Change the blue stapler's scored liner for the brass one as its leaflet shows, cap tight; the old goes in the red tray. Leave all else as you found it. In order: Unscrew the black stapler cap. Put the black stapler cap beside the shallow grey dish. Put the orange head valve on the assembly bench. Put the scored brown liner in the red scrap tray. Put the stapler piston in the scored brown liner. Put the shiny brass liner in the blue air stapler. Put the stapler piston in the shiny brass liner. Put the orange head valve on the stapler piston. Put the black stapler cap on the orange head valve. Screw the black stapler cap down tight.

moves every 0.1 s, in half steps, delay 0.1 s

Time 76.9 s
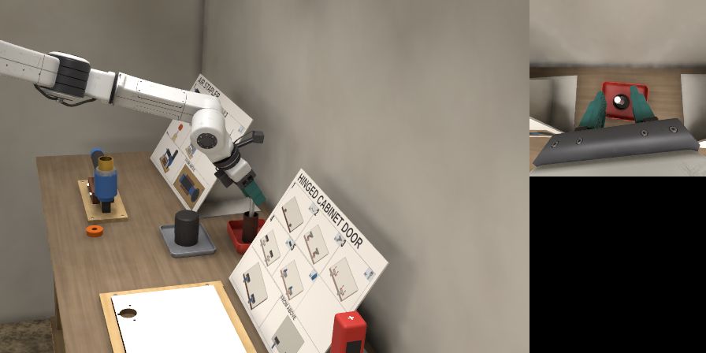C523 R508698678551580530550500413035e400624659

hold
hold
hold
hold
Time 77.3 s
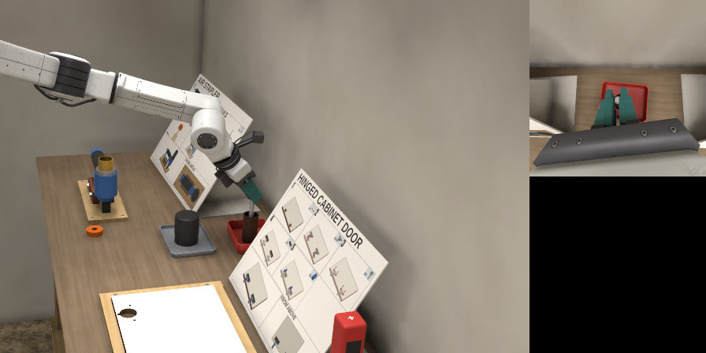C523 R508698678551580530550500413011e400624659

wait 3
R500478500
R500454500e494472516
R499432502e493458523
R500424500e489460522
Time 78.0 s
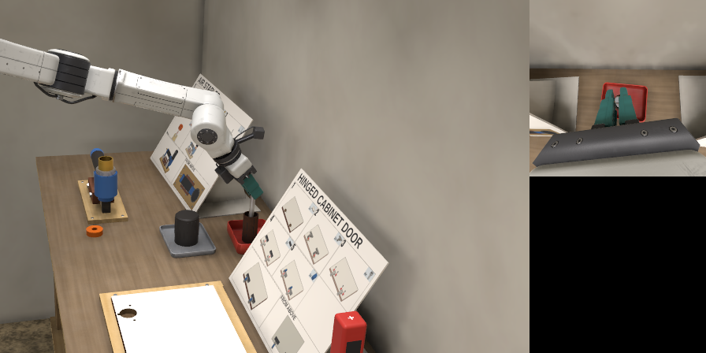C523 R508692678551580530550500413011e399619661

R499416502e489460522
R494412500e485456524
R478408505500496500500
R457408510500492500500
